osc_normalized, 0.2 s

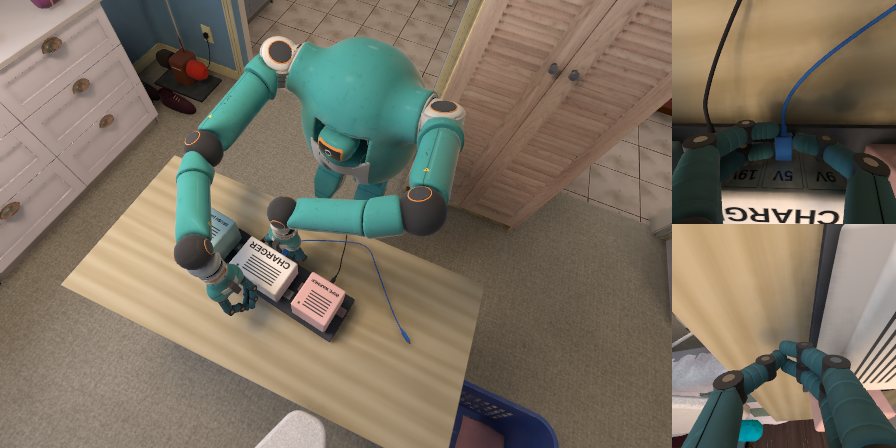R 633 -7 901, 3 38 -93, -100 8 0, 0, tips 0 -6 145, 12 3 146, -12 3 146. L 454 -1 871, 0 -4 -100, 14 99 -4, 15, tips 0 17 129, 12 -13 130, -12 -16 130. Base. Camera 751 238 1752, -45 -16 -88, -45 89 7

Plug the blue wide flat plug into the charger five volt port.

[0.000, -0.009, 0.022, 0.000, 0.000, 0.000, 1.00, 0.000, 0.000, 0.000, 0.000, 0.000, 0.000, 0.000, 0.000, 0.000, -0.003, 0.000, 0.003, 0.000, 0.000, 0.000, 0.54, 0.000, 0.012, -0.009, 0.000, -0.012, -0.002, 0.000, -0.010, -0.003, 0.000, 0.000, 0.000]
